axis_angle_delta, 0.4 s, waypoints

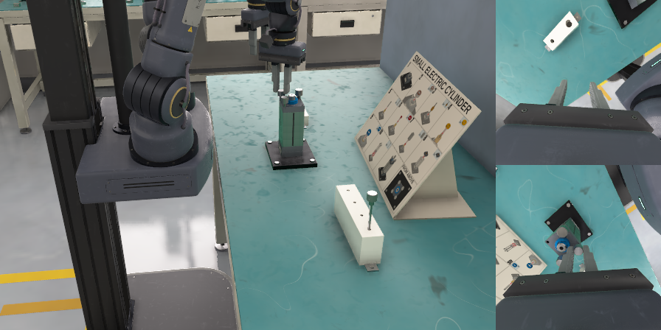R 366 26 190, 0 0 -100, -85 53 0, 18. L 340 273 224, 0 0 -100, -71 -71 0, 43. Base. Camera 136 -1270 680, 9 87 -48, 99 -11 -1

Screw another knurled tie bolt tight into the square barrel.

right position: 0.1 0.0 0.1; rotation: -0.01 -0.01 -1.00 48.6; gripper: 0.8
left position: 0.0 0.0 0.0
base: 0.0 0.0 0.0
